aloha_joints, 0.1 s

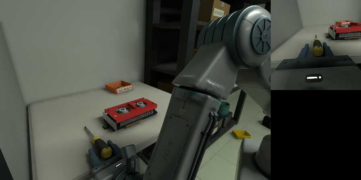R joints -47 47 16 109 -108 90 -27, 515 358 15, 96 -26 -6, -26 -97 1, 50. Torso joints 342. Base. Camera 228 559 332, 58 -74 -35, -78 -62 0
[-0.823, 0.819, 0.282, 1.910, -1.893, 1.574, -0.477, 0.45, 0.342, 0.000, 0.000, 0.000]

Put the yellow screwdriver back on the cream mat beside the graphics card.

[-0.808, 0.796, 0.300, 1.917, -1.876, 1.533, -0.501, 0.45, 0.342, 0.000, 0.000, 0.000]
